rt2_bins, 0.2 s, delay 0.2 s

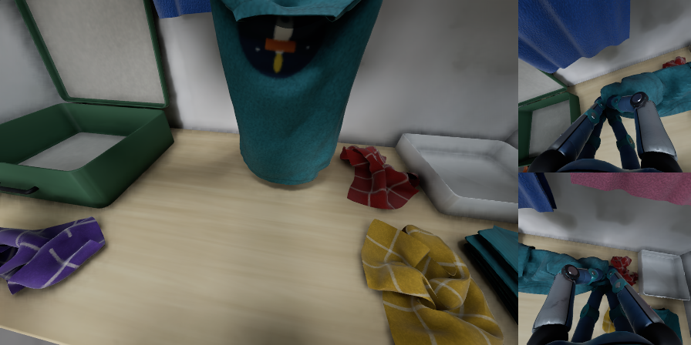R 466 -153 1224, 71 -13 -69, -54 -73 -42, 5, tips 0 -13 119, 11 0 129, 0 6 128, -1 0 126. L 510 81 1225, 71 -12 -70, 14 -94 30, 3, tips 0 13 118, 5 0 127, 0 -4 127, -5 0 122. Base. Head 0 40. Camera 161 0 1147, 77 0 -64, 0 -100 0

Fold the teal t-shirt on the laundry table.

0 141 125 145 134 109 132 255 128 128 128 128 128 128 128 128 128 128 128 128 141 126 145 116 112 125 255 128 128 128 128 128 128 128 128 128 128 128 128 128 128 128 128 128
